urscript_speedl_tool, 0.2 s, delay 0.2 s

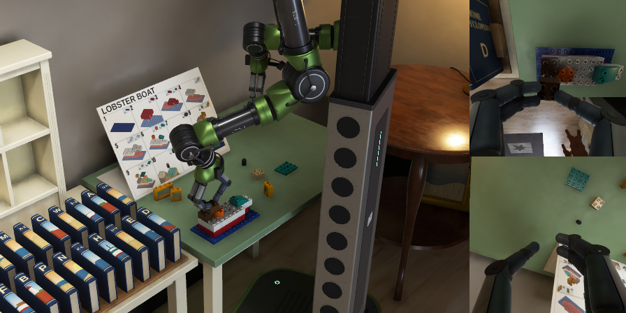R 85 1021 2102, 0 100 0, -26 0 -97, 25, tips 0 -22 145, 12 21 147, -12 21 147. L -58 1122 1615, 3 100 0, 74 -2 67, 18, tips 0 18 129, 12 -17 130, -12 -17 130. Base. Camera 1967, 0 51 86, 100 -1 0

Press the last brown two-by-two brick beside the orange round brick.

speedl(in_tool([0.002, -0.002, 0.000, 0.00, 0.00, 0.00]), a=5) # right
rq_move(202) # right
set_thumb([0.000, 0.000, 0.000]) # right
set_index([0.000, 0.000, 0.000]) # right
set_middle([0.000, 0.000, 0.000]) # right
speedl(in_tool([0.000, 0.000, 0.003, 0.00, 0.00, 0.00]), a=5) # left
rq_move(248) # left
set_thumb([0.000, 0.000, 0.000]) # left
set_index([0.000, 0.000, 0.000]) # left
set_middle([0.000, 0.000, 0.000]) # left
set_base([0.000, 0.000, 0.00])
